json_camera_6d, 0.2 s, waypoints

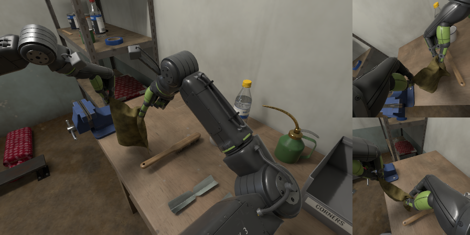R -103 -19 568, -53 73 43, 6 -48 88, 0, tips 15 38 125, 17 52 126, 6 45 63, -10 43 56, -22 42 51. L -207 -56 574, 9 78 62, -57 55 -61, 0, tips 9 -43 124, 18 -50 125, 6 -45 63, -10 -43 56, -22 -41 51. Camera 529, -4 -80 -60
{"right": {"position": [-0.103, -0.019, 0.568], "rotation": [-0.846, -0.491, -0.209, 0.061, -0.478, 0.876], "gripper": 0.000, "thumb": [0.015, 0.038, 0.125], "index": [0.017, 0.052, 0.126], "middle": [0.006, 0.045, 0.063], "ring": [-0.010, 0.043, 0.056], "little": [-0.022, 0.042, 0.051]}, "left": {"position": [-0.207, -0.056, 0.574], "rotation": [0.818, 0.298, -0.492, -0.568, 0.549, -0.613], "gripper": 0.000, "thumb": [0.009, -0.043, 0.124], "index": [0.018, -0.050, 0.125], "middle": [0.006, -0.045, 0.063], "ring": [-0.010, -0.043, 0.056], "little": [-0.022, -0.041, 0.051]}}

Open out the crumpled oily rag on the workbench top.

{"right": {"position": [-0.093, -0.024, 0.569], "rotation": [-0.874, -0.458, -0.164, 0.079, -0.467, 0.881], "gripper": 0.000, "thumb": [0.016, 0.055, 0.120], "index": [0.018, 0.038, 0.121], "middle": [0.006, 0.045, 0.062], "ring": [-0.010, 0.043, 0.056], "little": [-0.021, 0.041, 0.052]}, "left": {"position": [-0.208, -0.051, 0.578], "rotation": [0.873, 0.181, -0.452, -0.473, 0.536, -0.699], "gripper": 0.000, "thumb": [0.017, -0.065, 0.115], "index": [0.021, -0.028, 0.115], "middle": [0.006, -0.044, 0.063], "ring": [-0.010, -0.043, 0.056], "little": [-0.021, -0.041, 0.051]}}
